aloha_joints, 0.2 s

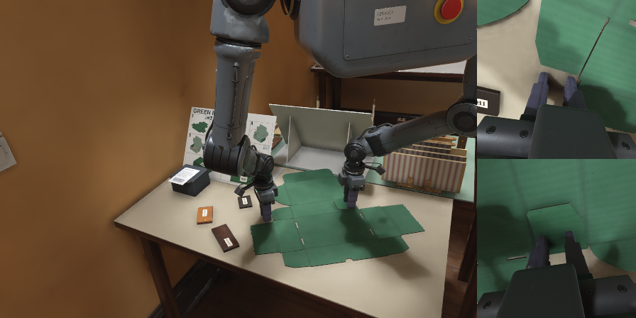R joints 2 9 -36 66 -23 -58 -33, 323 -86 799, 0 7 -100, 100 -2 0, 25. L joints -3 15 -22 70 -25 -58 -38, 326 215 793, 0 0 -100, -99 -11 0, 25. Torso joints 692. Base. Camera -652 327 1565, 88 -4 -48, -10 -99 -11
[-0.053, 0.261, -0.382, 1.214, -0.439, -1.020, -0.672, 0.27, 0.040, 0.154, -0.627, 1.157, -0.396, -1.017, -0.572, 0.27, 0.692, 0.000, 0.000, 0.000]

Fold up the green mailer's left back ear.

[-0.055, 0.256, -0.380, 1.214, -0.431, -1.023, -0.663, 0.27, 0.044, 0.151, -0.635, 1.145, -0.387, -1.010, -0.574, 0.26, 0.692, 0.000, 0.000, 0.000]
